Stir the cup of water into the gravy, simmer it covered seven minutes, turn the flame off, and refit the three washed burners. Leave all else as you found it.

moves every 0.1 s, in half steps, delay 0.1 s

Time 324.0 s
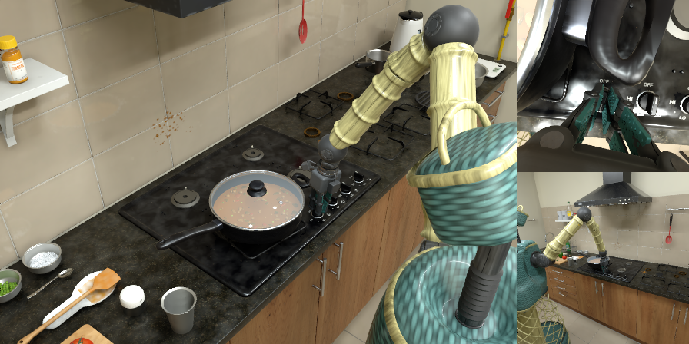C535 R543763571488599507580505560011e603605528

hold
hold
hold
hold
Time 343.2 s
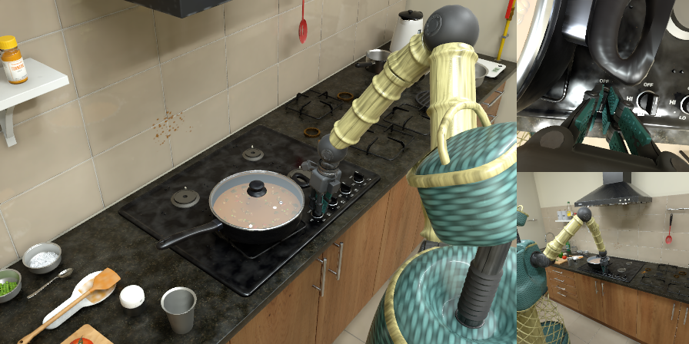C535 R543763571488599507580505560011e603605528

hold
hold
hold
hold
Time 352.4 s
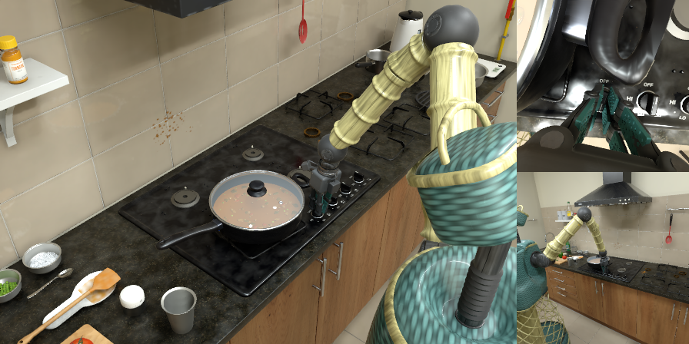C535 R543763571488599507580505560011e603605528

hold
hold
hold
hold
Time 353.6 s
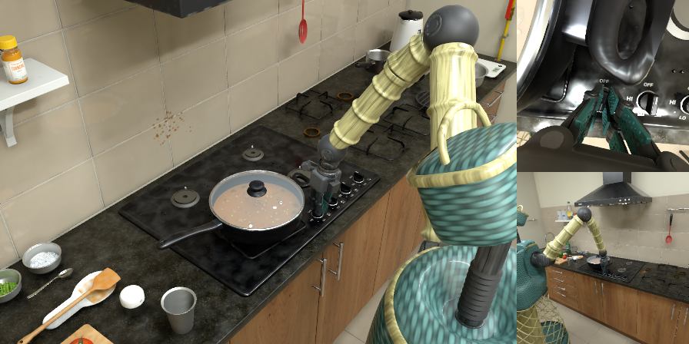C535 R543763571488599507580505560011e603605528

hold
hold
hold
hold
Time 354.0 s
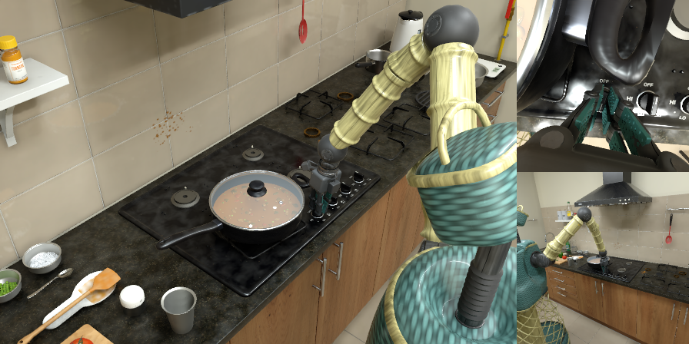C535 R543763571488599507580505560011e603605528

hold
hold
hold
hold
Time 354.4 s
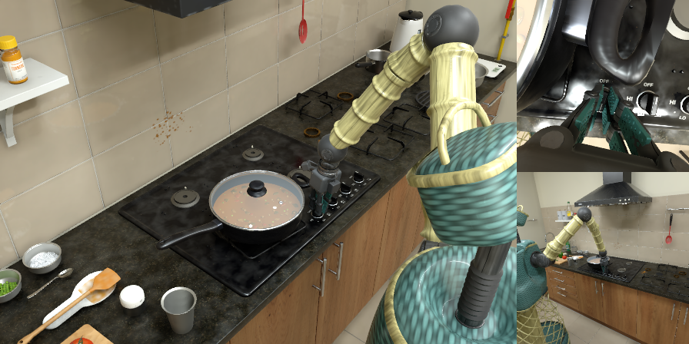C535 R543763571488599507580505560011e603605528

hold
hold
hold
hold
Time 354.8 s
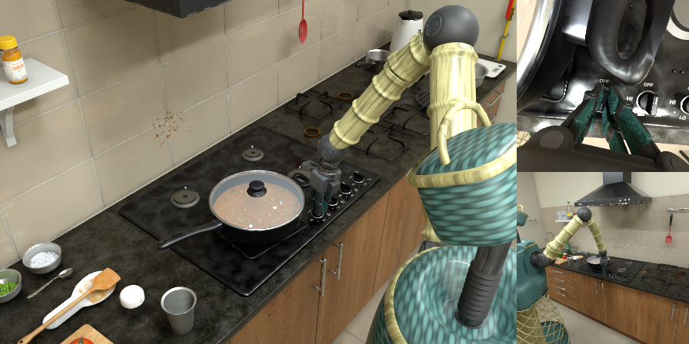C535 R543763571488599507580505560011e603605528

hold
hold
hold
hold
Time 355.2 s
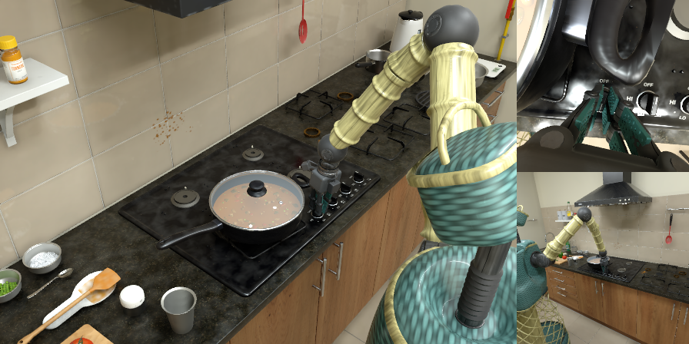C535 R543763571488599507580505560011e603605528

hold
hold
hold
hold
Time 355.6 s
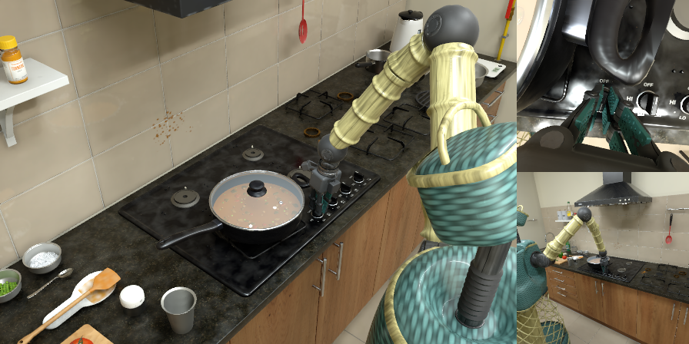C535 R543763571488599507580505560011e603605528

hold
hold
hold
hold
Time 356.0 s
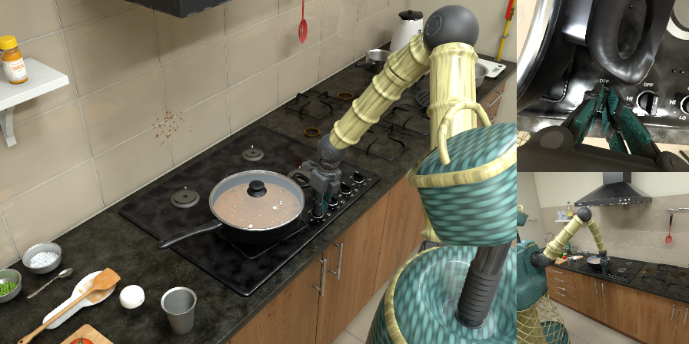C535 R543763571488599507580505560011e603605528

hold
hold
hold
hold
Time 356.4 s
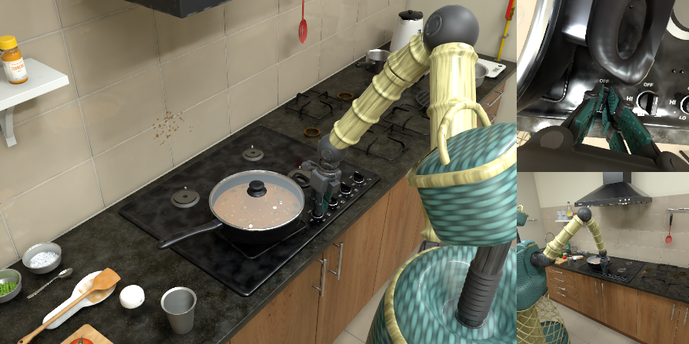C535 R543763571488599507580505560011e603605528

hold
hold
hold
hold
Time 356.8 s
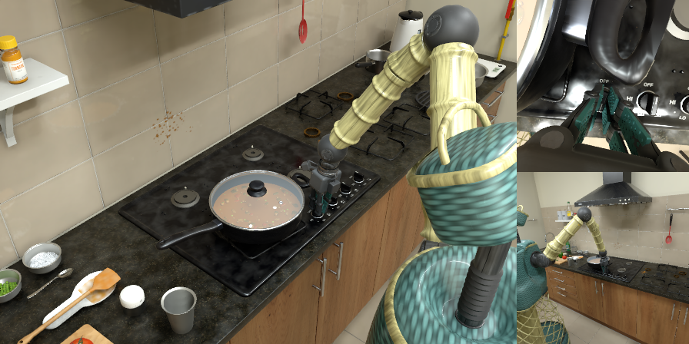C535 R543763571488599507580505560011e603605528

hold
hold
hold
hold
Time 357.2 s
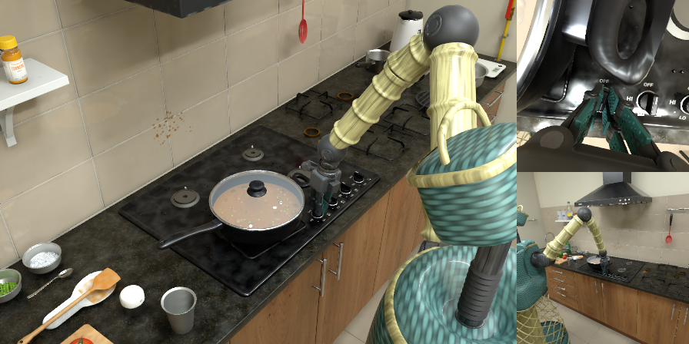C535 R543763571488599507580505560011e603605528

hold
hold
hold
hold
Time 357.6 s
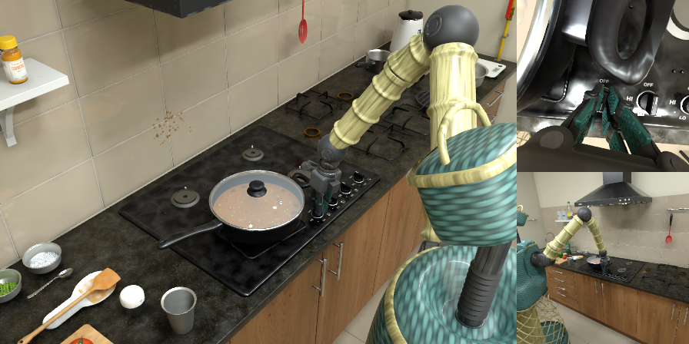C535 R543763571488599507580505560011e603605528

hold
hold
hold
hold
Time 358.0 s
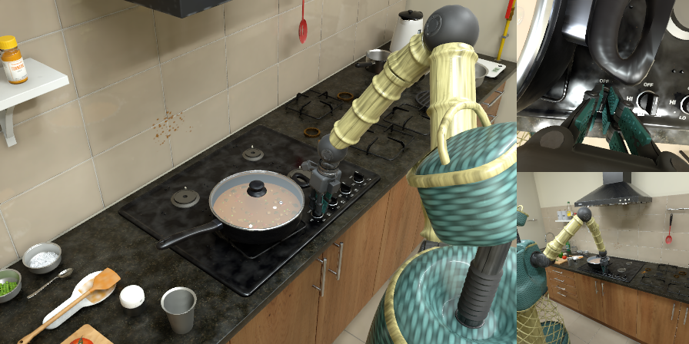C535 R543763571488599507580505560011e603605528

hold
hold
hold
hold
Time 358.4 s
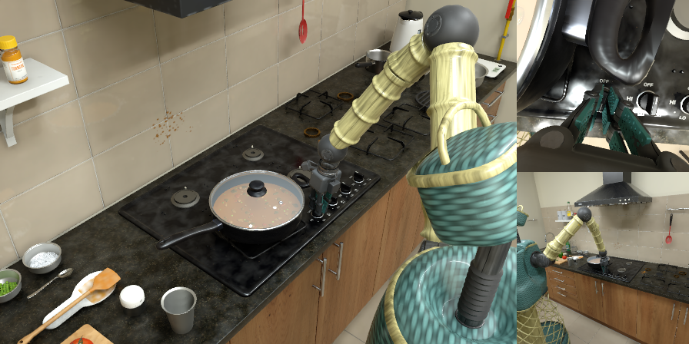C535 R543763571488599507580505560011e603605528

hold
hold
hold
hold
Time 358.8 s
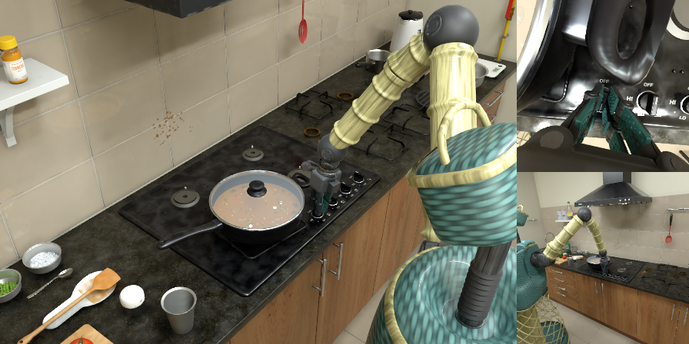C535 R543763571488599507580505560011e603605528

hold
hold
hold
hold
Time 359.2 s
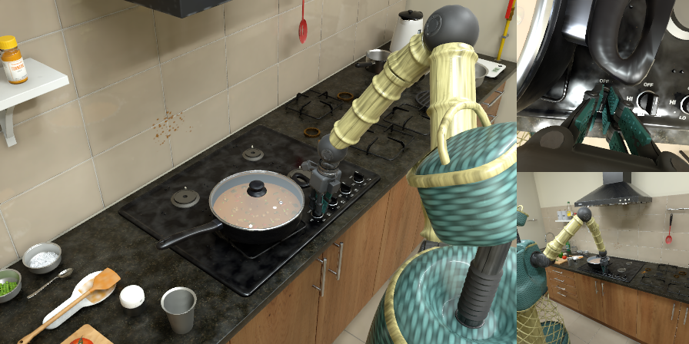C535 R543763571488599507580505560011e603605528

hold
hold
hold
hold
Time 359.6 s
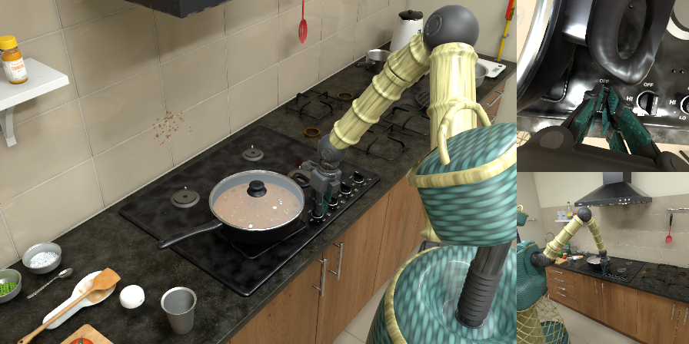C535 R543763571488599507580505560011e603605528

hold
hold
hold
hold
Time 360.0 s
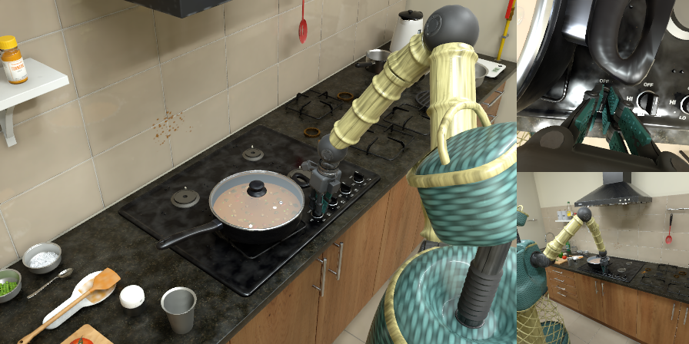C535 R543763571488599507580505560011e603605528

hold
hold
hold
hold
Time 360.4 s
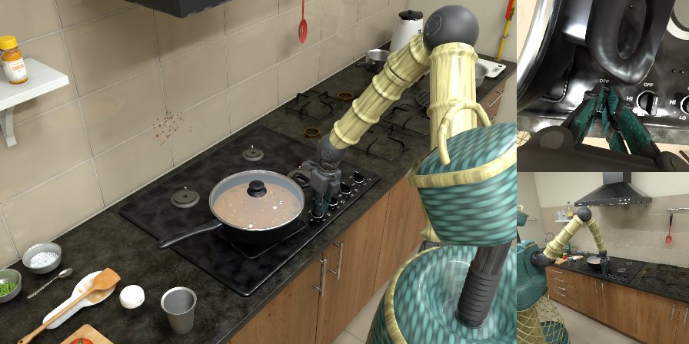C535 R543763571488599507580505560011e603605528

hold
hold
hold
hold
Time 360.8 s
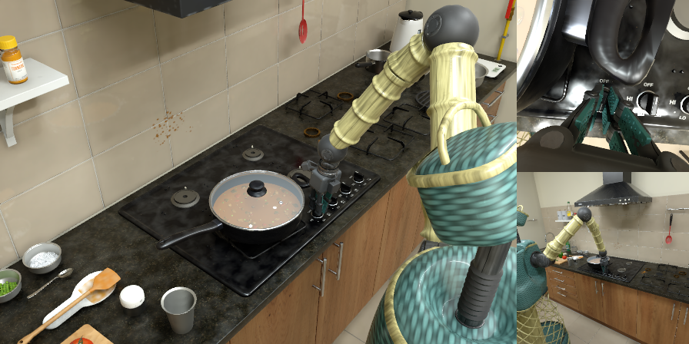C535 R543763571488599507580505560011e603605528

hold
hold
hold
hold
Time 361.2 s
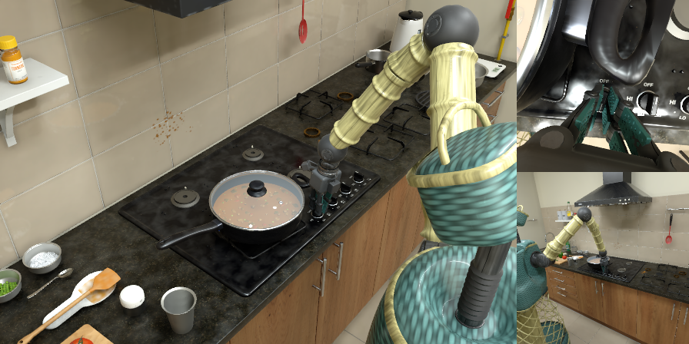C535 R543763571488599507580505560011e603605528

hold
hold
hold
hold
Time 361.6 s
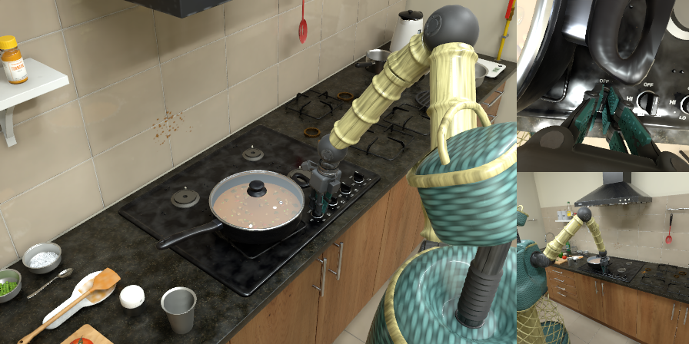C535 R543763571488599507580505560011e603605528

hold
hold
hold
hold
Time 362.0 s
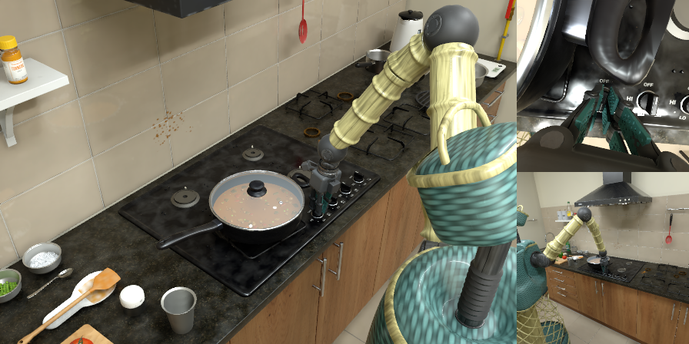C535 R543763571488599507580505560011e603605528

hold
hold
hold
hold
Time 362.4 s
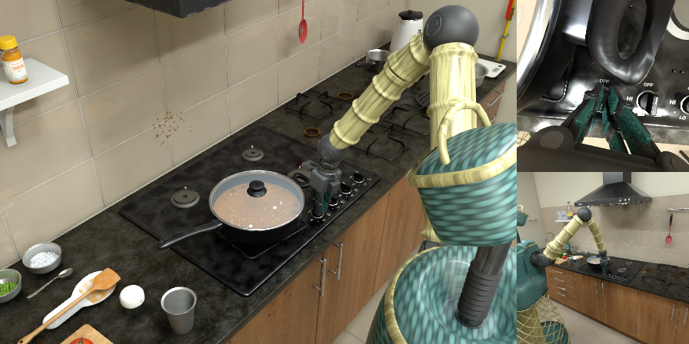C535 R543763571488599507580505560011e603605528

hold
hold
hold
hold
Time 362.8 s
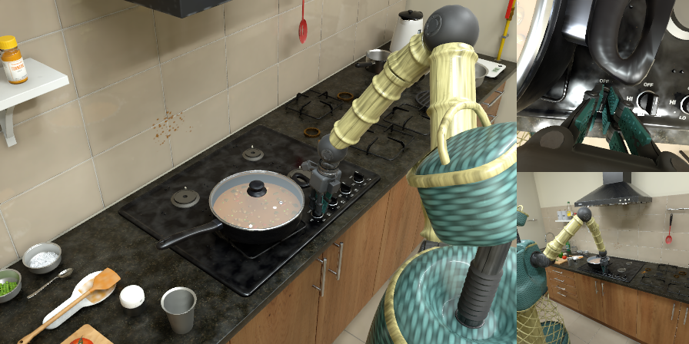C535 R543763571488599507580505560011e603605528

hold
hold
hold
hold
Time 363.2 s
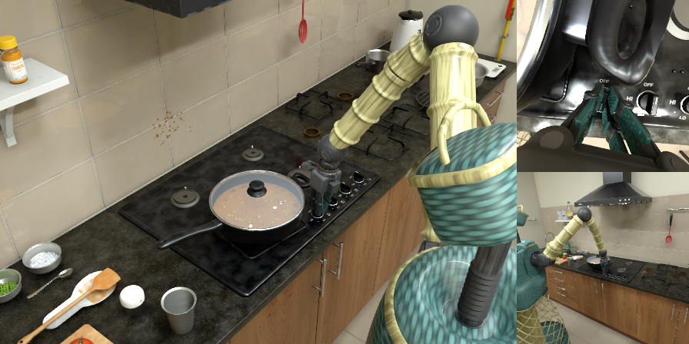C535 R543763571488599507580505560011e603605528

hold
hold
hold
hold
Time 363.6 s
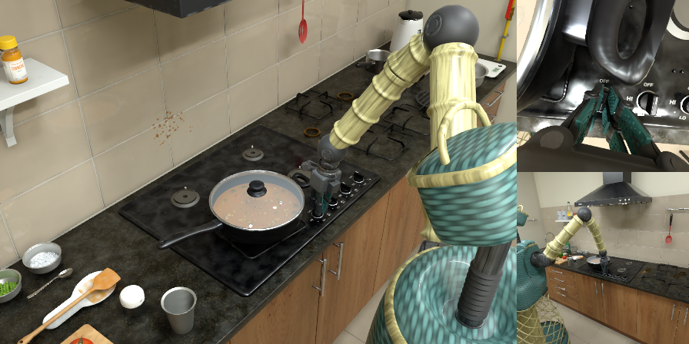C535 R543763571488599507580505560011e603605528

hold
hold
hold
hold
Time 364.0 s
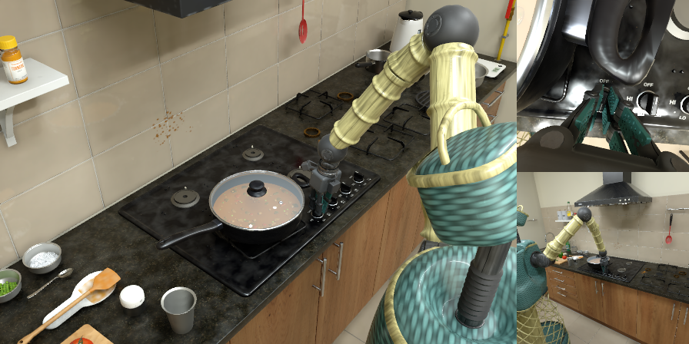C535 R543763571488599507580505560011e603605528

hold
hold
hold
hold
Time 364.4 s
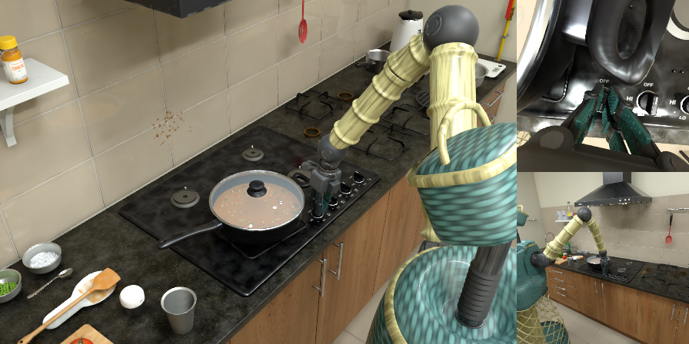C535 R543763571488599507580505560011e603605528

hold
hold
hold
hold
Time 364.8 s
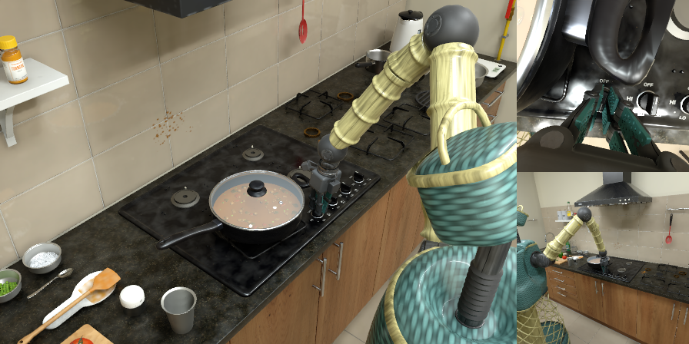C535 R543763571488599507580505560011e603605528

hold
hold
hold
hold
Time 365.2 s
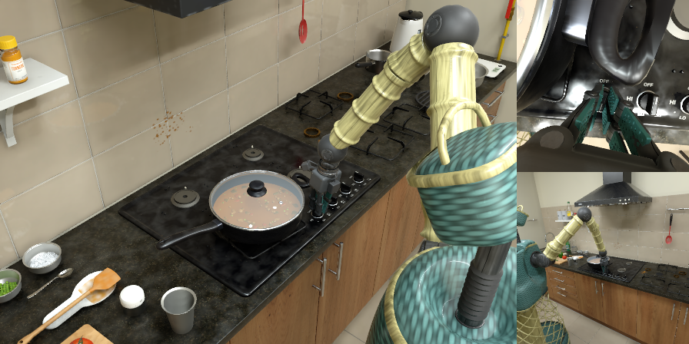C535 R543763571488599507580505560011e603605528

hold
hold
hold
hold
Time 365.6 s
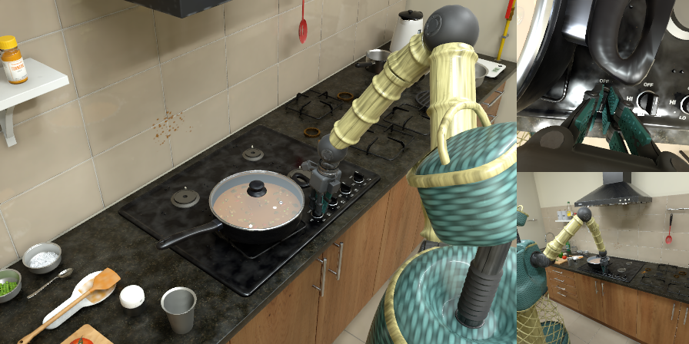C535 R543763571488599507580505560011e603605528

hold
hold
hold
hold
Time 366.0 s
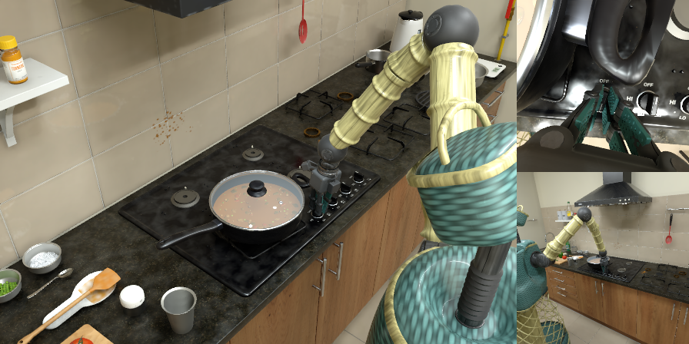C535 R543763571488599507580505560011e603605528

hold
hold
hold
hold
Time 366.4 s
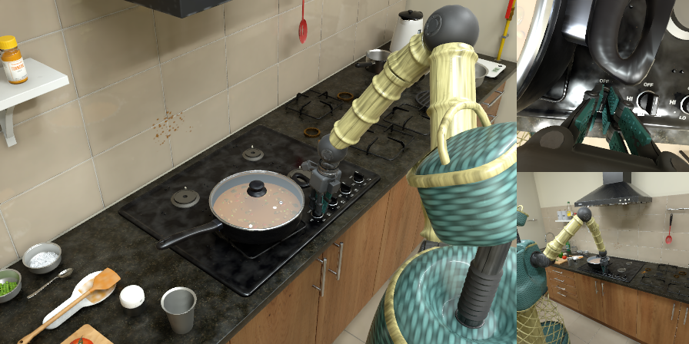C535 R543763571488599507580505560011e603605528

hold
hold
hold
hold
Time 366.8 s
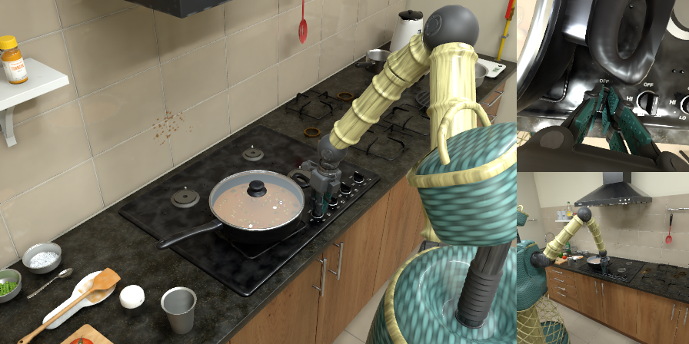C535 R543763571488599507580505560011e603605528

hold
hold
hold
hold
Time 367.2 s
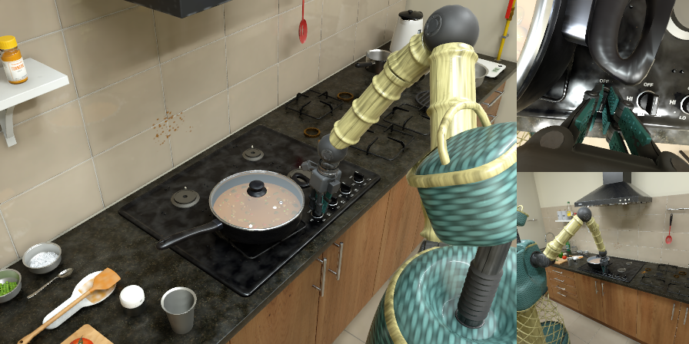C535 R543763571488599507580505560011e603605528

hold
hold
hold
hold
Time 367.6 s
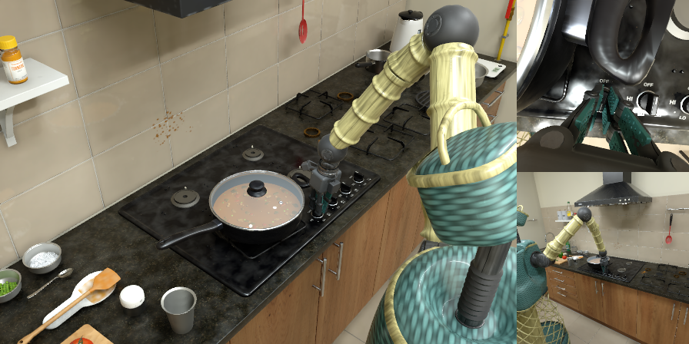C535 R543763571488599507580505560011e603605528

hold
hold
hold
hold
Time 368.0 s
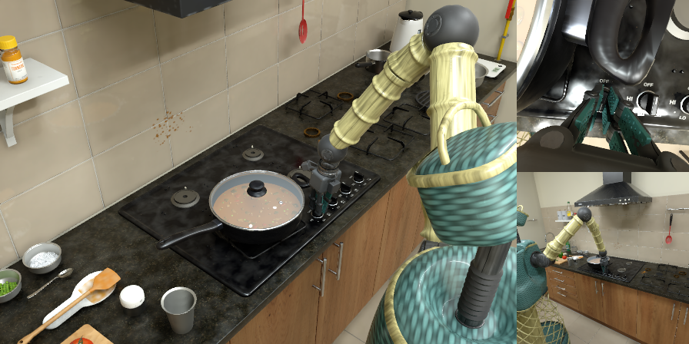C535 R543763571488599507580505560011e603605528

hold
hold
hold
hold
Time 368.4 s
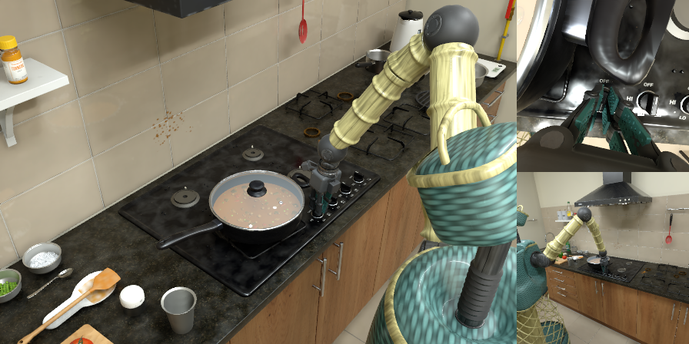C535 R543763571488599507580505560011e603605528

hold
hold
hold
hold
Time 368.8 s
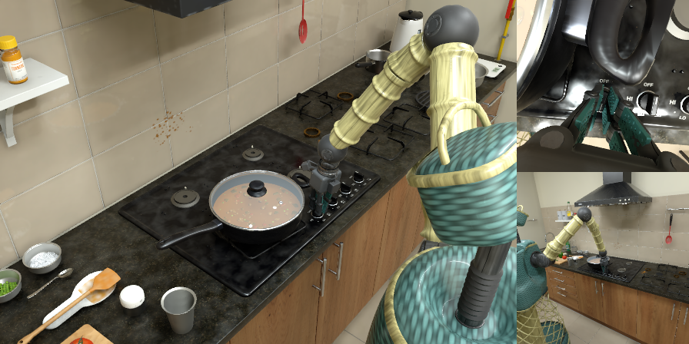C535 R543763571488599507580505560011e603605528

hold
hold
hold
hold
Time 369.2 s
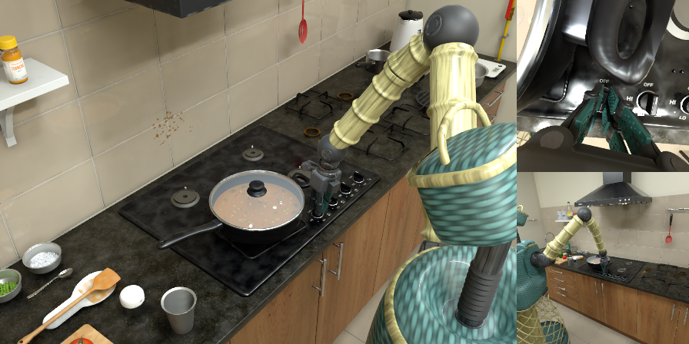C535 R543763571488599507580505560011e603605528

hold
hold
hold
hold
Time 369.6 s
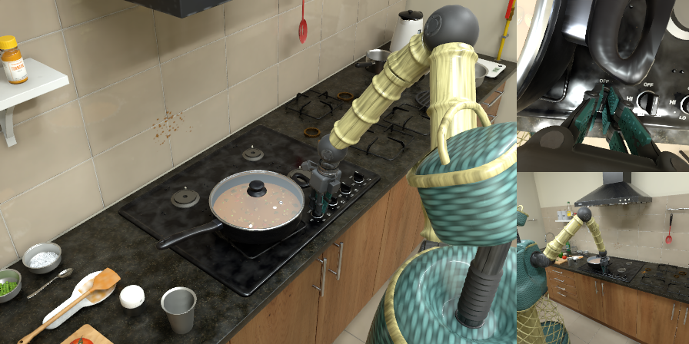C535 R543763571488599507580505560011e603605528

hold
hold
hold
hold
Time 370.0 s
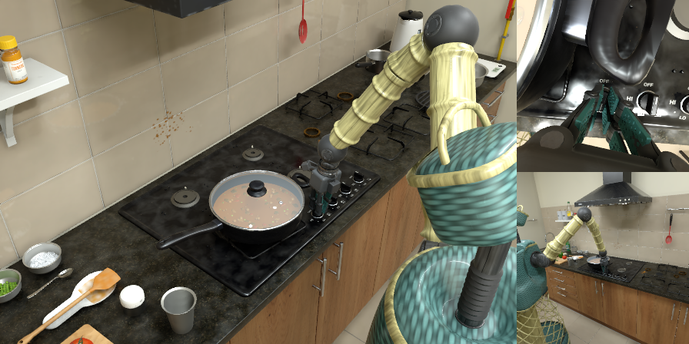C535 R543763571488599507580505560011e603605528

hold
hold
hold
hold
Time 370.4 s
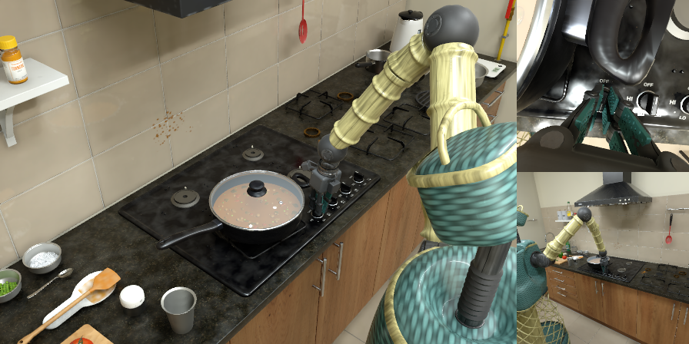C535 R543763571488599507580505560011e603605528

hold
hold
hold
hold
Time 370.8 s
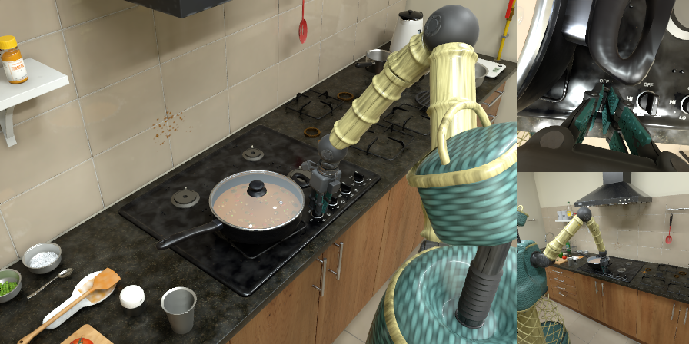C535 R543763571488599507580505560011e603605528

hold
hold
hold
hold
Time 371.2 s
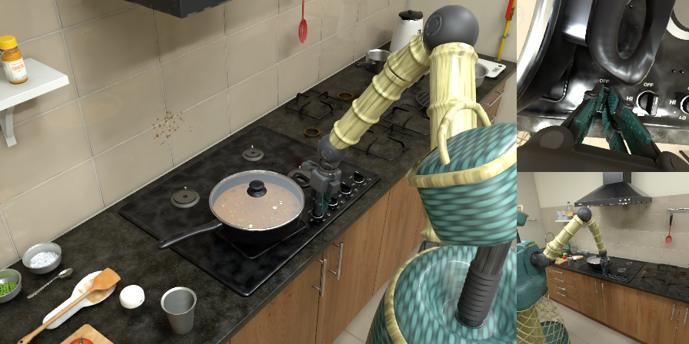C535 R543763571488599507580505560011e603605528

hold
hold
hold
hold
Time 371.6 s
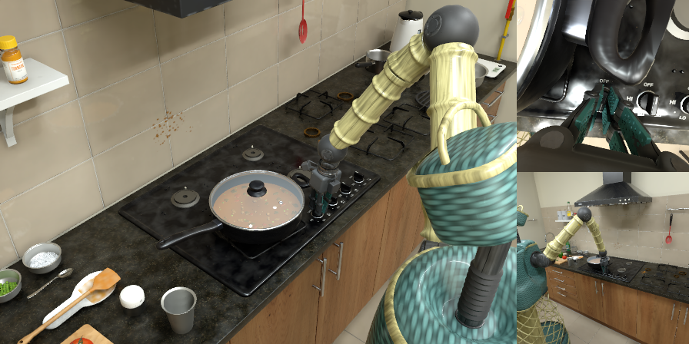C535 R543763571488599507580505560011e603605528

hold
hold
hold
hold
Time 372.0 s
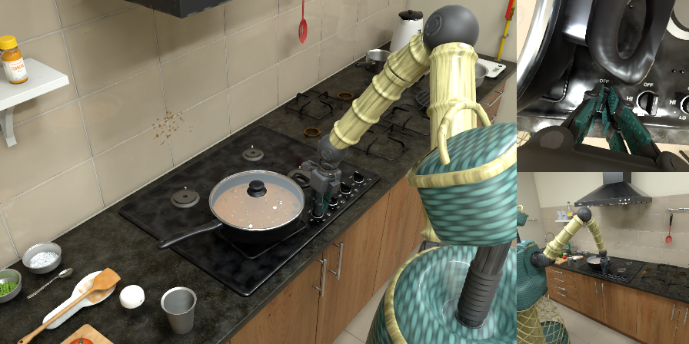C535 R543763571488599507580505560011e603605528

hold
hold
hold
hold
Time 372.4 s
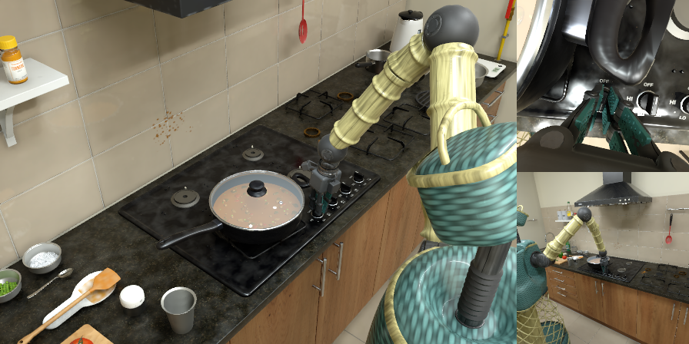C535 R543763571488599507580505560011e603605528

hold
hold
hold
hold
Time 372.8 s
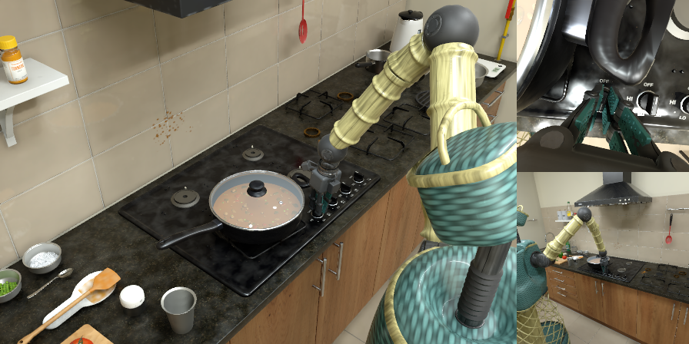C535 R543763571488599507580505560011e603605528

hold
hold
hold
hold
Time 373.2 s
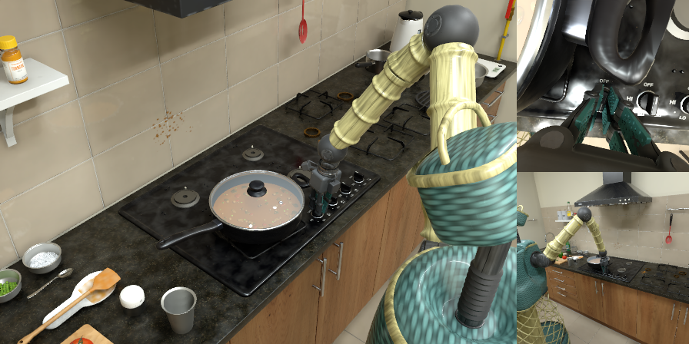C535 R543763571488599507580505560011e603605528

hold
hold
hold
hold
